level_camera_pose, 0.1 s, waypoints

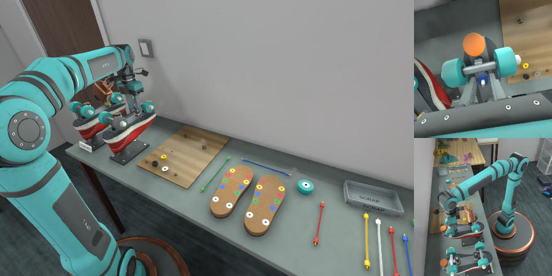R -350 415 843, 0 100 0, 86 0 -51, 30. Camera 1413, -3 59 81, 100 5 0
R412604461500600500586500449030

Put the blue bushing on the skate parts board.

R412603461500600500585500448000
